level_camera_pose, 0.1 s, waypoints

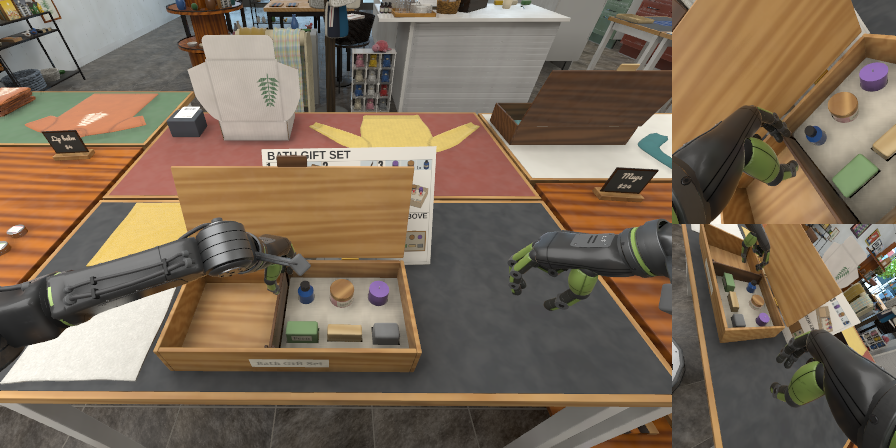R 308 406 276, -1 100 1, -70 -1 71, 30, tips 15 24 124, 24 70 126, 6 69 125, -10 40 66, -21 39 59. L -114 513 386, 0 100 -1, -25 0 -97, 37, tips 15 -21 124, 24 -73 126, 7 -73 125, -10 -40 66, -21 -39 60. Base. Head 0 43. Camera 638, 0 68 73, 100 0 0
R577602319499600501430499571030t500500500i500500500m500500500r500500500l500500500 L472628347500600499475500403037t500500500i500500500m500500500r500500500l500500500 B500500500 E500500

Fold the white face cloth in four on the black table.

R577601319499600500429499571031t500499500l500501499 L471628346500600499476499403037t499500500 B499527500
